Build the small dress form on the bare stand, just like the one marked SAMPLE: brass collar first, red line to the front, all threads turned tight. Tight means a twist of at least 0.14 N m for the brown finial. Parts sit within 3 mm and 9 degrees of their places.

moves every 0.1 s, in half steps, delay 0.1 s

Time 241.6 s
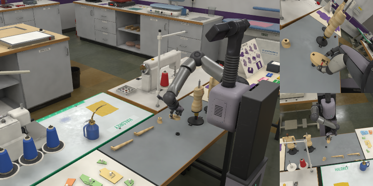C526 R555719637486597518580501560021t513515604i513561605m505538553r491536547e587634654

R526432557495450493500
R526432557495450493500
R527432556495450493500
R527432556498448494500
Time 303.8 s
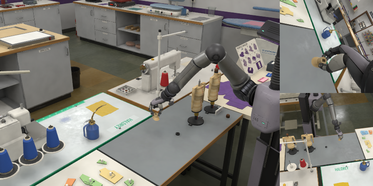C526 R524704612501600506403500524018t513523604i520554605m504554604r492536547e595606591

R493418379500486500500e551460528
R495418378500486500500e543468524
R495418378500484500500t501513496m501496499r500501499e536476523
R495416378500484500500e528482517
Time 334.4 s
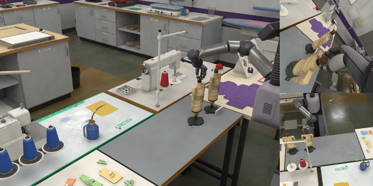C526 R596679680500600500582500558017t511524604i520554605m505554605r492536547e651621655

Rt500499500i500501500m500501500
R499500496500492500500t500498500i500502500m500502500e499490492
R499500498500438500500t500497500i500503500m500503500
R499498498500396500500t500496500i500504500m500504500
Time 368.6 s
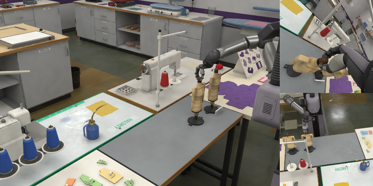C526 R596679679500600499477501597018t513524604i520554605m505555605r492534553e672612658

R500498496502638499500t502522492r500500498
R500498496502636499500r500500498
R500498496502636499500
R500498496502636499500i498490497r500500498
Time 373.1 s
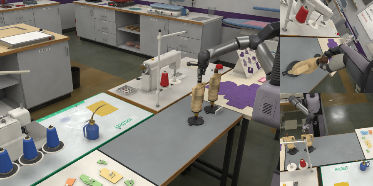C526 R596679680500600499541501591017t513524604i520554605m505555606r492534550e659614654

R498500494502636499500r500501498
R500500494502630499500t502519494i499491498m500489496
R500498494502602499500t500506498i500497499m500496499r500499500
Rt500499500i500501500m500501500r500499501
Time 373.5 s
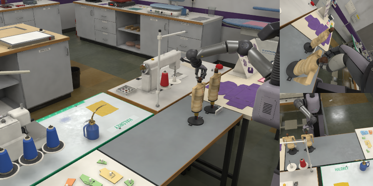C526 R596679680500600500587500549018t513525604i520555605m505555606r492535549e648620651

R500498496500494500500t500498500i499502500m500502500e500492494
R500498496500432500500t500497500i499503500m500503500
R500498496500388500500t500496500i500503500m500503500
R501498497500368500500t500493500i500507500m500507499r500500503
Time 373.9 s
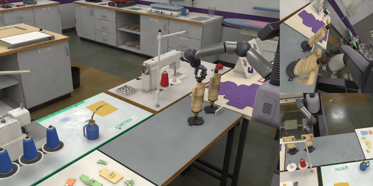C526 R596679679500600500586500551024t513522604i520558605m505559606r492533550e646622650

R501498497500360500500m500505499r500500504
R501496497500358500500i500503500r500500504
R500496496500358500500m501500500r500500503
R500496496500358500500i500499500
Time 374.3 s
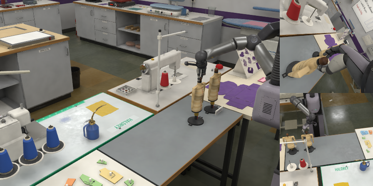C526 R596679680500600500528500596035t513516604i520564605m505564605r492533554e660613653

R500498494501358502500
R500498496501358502500
R500498496501360502500
R501498497501364502500t500504500i500495500m500496500
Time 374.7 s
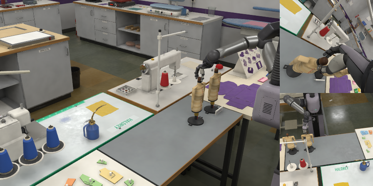C526 R596679679501600499453501588035t513516604i520563605m506563605r492533555e678613662

R502498499503380501500t500505500m500495500
R500498500503404501500i500494500m500495500
R500498500503432501500t499504500i500494500m500495500
R498498501501458502500t499504500i500494500m500495500
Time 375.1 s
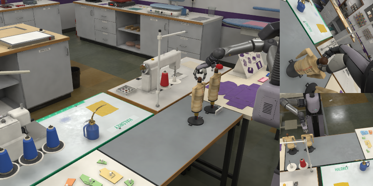C526 R596679679501600500410501544025t513520604i520558606m506558605r492533555e691623670

R499498498501480502500t500504500i500494500m500495500
R499498498500496500500t500503499i500497499m500498499
R501498497500502500500t501513496i499494497m499494497r500501499
Rt502522492i498490496m499490495r500500497
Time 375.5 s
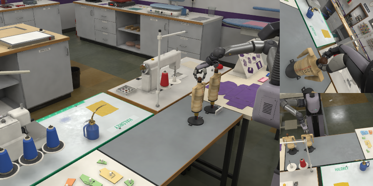C526 R596679679500600500405500533020t513522604i520554605m505555605r492534555e693626672

Rt502525491i498488496m499489495
R499498498i498488496m500488495r500500498
Rr500500498
Rr500500498
R499498498500504500500i498488496r500500498
R499498498500514500500
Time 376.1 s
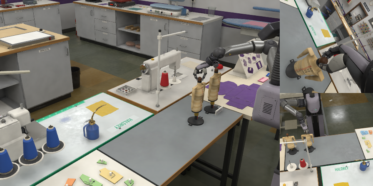C526 R596679679500600500406500533018t513523604i520553605m506554605r492534551e693626672

R499498498500528500500r500501498
R499498498500538500500
R499498498500542500500
R499498498500544500500t503524491r500501498
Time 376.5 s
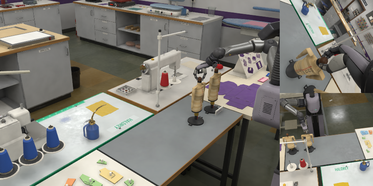C526 R596679679500600500410500544018t512523604i521553605m506555605r492534549e692624670

R499498498500544500500
R499498498500544500500
R499498498502544499500
R501498497502546499500
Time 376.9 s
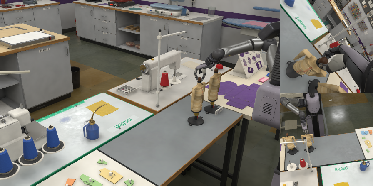C526 R596679680500600499423500564018t512523604i521553605m506555605r492535547e688620668

R501498497500546500500
R501498497500546500500
R501498497500544500500
R501498497502544499500
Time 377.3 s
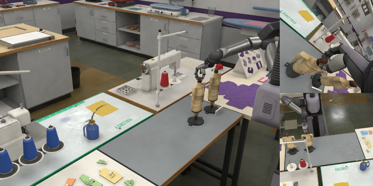C526 R596679680500600500443500582018t512523604i521553605m506555605r492535547e682615664

R501498497500544500500
R501498497500546500500t505524491r500501500
R501498497500546500500
R501498497500546500500
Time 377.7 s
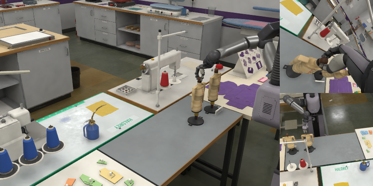C526 R596679679500600500465500594018t511524604i521553605m506555605r492536547e677613661

R501498497500544500500
R503498497500536500500
R503498497500528500500
R506498498502520499500t507523491m498486494
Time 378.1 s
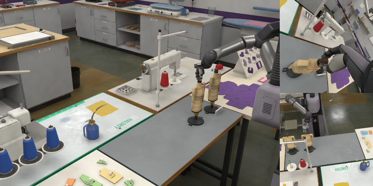C526 R595679679500600500484500599017t511524604i521551605m506556605r492536547e672612658

R506498498500518500500
R506498498500516500500
R503498497500500500500
hold
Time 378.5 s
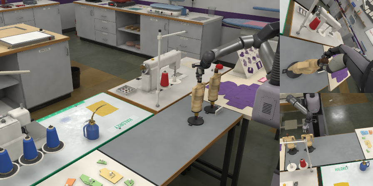C526 R595679679500600500494500600017t512524604i521551605m505556605r492536547e670612657

hold
hold
hold
R504498499500502500500
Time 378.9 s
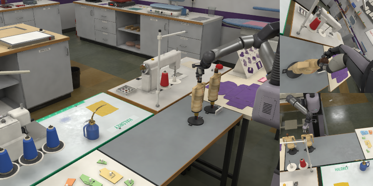C526 R595679679500600500492500600016t513525604i521551605m505556605r492536547e670612657

R507498497500510500500
R510498498500518500500
R510498498499518498500
hold
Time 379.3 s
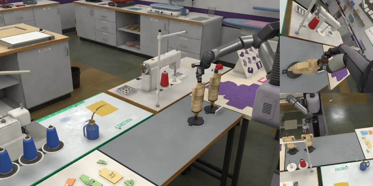C526 R595679680499600501497499600016t513524604i521551605m505556605r492536547e670611657

hold
hold
hold
R510498498500508500500
R510498498500516500500
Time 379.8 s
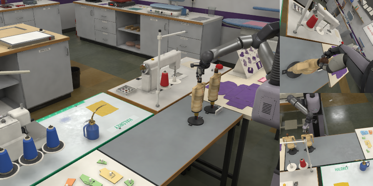C526 R595679680500600500501500600017t513524604i521551605m505556605r492536547e669611656

hold
hold
hold
hold
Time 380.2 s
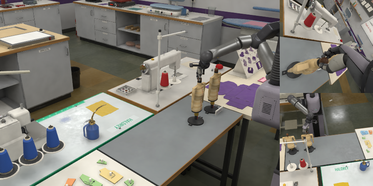C526 R595679680500600500507500600017t513524604i521551605m505556605r492536547e667611656

R504498499500500500500
Ri496488496
hold
hold
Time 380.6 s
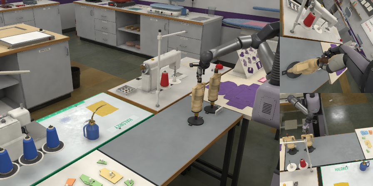C526 R596679680500600501507500600017t513524604i521553605m504555605r492536547e667611656

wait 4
Rt505522492i498488496
Rt502511497i499494498m500494498
Rt500499500i500501500m500500501
R501498497t500499500i500502500m500502500
Rt500498500i500503500m500503500
Rt500497500i500503500m500504500
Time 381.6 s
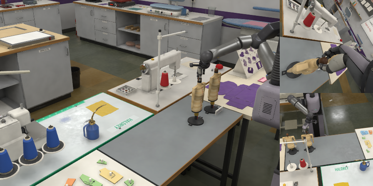C526 R596679680500600500507500600022t513522604i520555606m504557606r492536547e667612656

Rt500492500i500510500m500508500r500499502
Rt500487500i500515500m500513500r500499504
Ri500512500m501510500r500499504
Rr500499505
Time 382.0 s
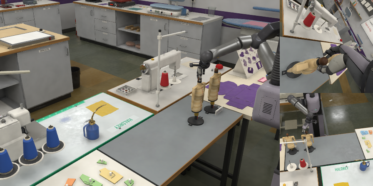C526 R596679680500600500507500600042t513512604i520567606m504567606r492535549e667612656

Rr500499504
Rr500499504
hold
hold
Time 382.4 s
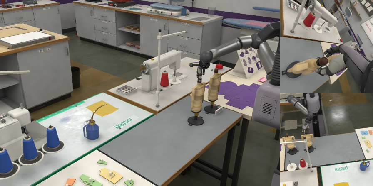C526 R596679680500600500507500600050t513508604i520570606m505570606r492534555e667612656

R501496497
R503478497500502500500
R505458496
R507440495
R511430489
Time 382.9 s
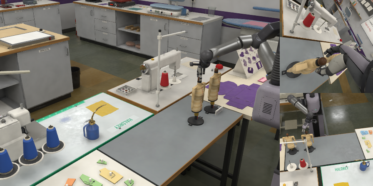C526 R596676680500600500508500600050t513508604i520570606m505570606r492534555e668610655

R528430477
R543434460
R553444452
R551454453
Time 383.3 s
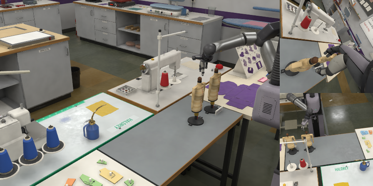C526 R599666677499600500508500600050t513508604i520570606m505570606r492534555e673607654

R541468461
R528476472
R518484480
R510490488
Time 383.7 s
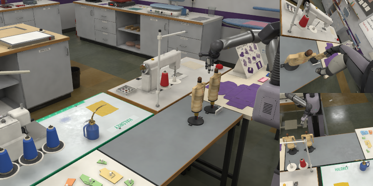C526 R606660671499600500508500600050t513508604i520570606m505570606r492534555e680604652

hold
hold
R501498497
hold
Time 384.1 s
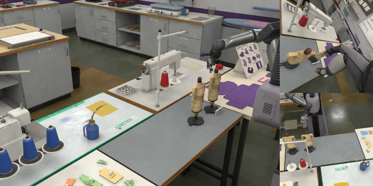C526 R608659669500600500508500600050t513508604i520570606m505570606r492534555e681604651

hold
hold
hold
hold
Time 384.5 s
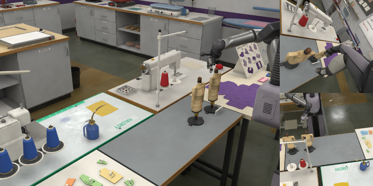C526 R608659669500600500508500600050t513508604i520570606m505570606r492534555e681604651

hold
hold
hold
hold
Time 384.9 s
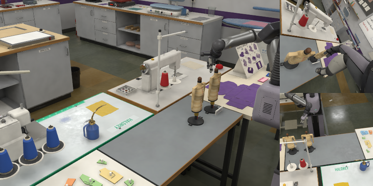C526 R608659670500600500508500600050t513508604i520570606m505570606r492534555e681604651

done
